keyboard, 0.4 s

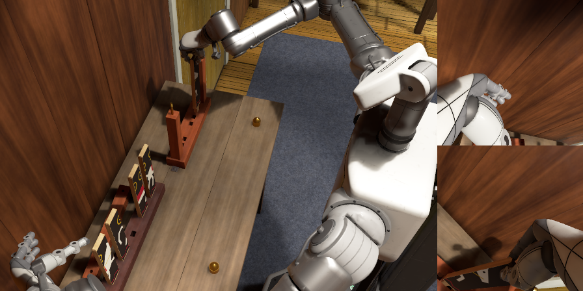R -84 1011 1198, 5 96 28, -97 -2 23, 0, tips 17 42 134, 17 65 136, 7 49 68, -11 47 61. L -325 817 418, 25 40 88, 95 -29 -13, 104, tips 9 10 133, 25 -112 135, 7 -113 135, -11 -113 131. Base. Camera 1305, 0 78 63, 100 0 0

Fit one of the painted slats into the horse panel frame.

R> d2 f3 w4 i2 q1
